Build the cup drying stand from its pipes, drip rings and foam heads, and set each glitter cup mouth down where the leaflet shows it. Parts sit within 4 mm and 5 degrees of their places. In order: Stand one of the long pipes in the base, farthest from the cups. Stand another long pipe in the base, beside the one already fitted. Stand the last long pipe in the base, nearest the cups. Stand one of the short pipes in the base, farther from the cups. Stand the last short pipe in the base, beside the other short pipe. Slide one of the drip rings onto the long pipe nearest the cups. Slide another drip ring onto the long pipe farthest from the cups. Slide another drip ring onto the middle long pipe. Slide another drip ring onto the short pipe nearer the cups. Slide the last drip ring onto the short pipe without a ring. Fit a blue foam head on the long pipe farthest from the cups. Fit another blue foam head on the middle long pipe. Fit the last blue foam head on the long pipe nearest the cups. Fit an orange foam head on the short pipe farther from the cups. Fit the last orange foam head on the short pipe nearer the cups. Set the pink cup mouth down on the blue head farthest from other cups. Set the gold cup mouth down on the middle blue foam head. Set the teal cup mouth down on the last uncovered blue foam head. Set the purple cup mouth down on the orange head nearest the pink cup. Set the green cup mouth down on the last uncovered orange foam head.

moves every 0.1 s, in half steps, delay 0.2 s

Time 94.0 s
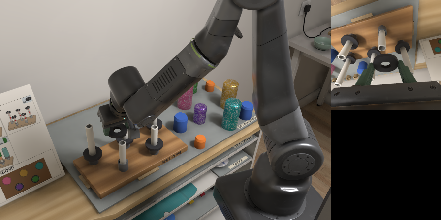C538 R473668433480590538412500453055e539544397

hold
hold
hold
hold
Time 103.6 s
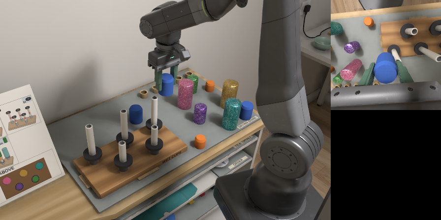C538 R502656474500600501421501438047e551542418

R408500445
R408500445
R408500445
R408500445
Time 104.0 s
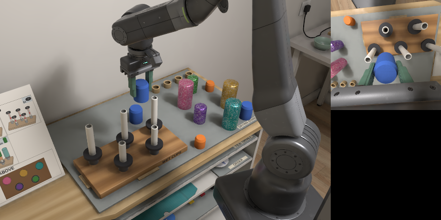C538 R482655462501600501421501438047e542544415

R410500446
R411498444
R416498448
R422500453
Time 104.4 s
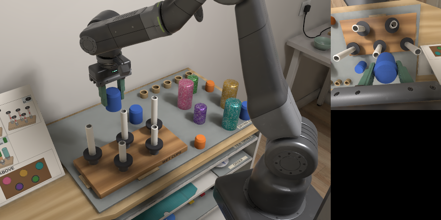C538 R462656451501600501421501438047e531549411

R438500462
R456500471
R479498485499500502500
hold
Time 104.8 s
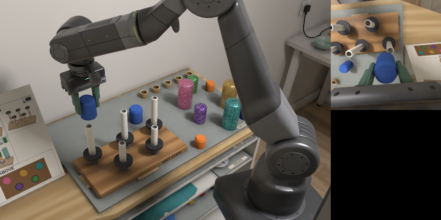C538 R448656442500600501421501438047e523553409

hold
hold
hold
hold
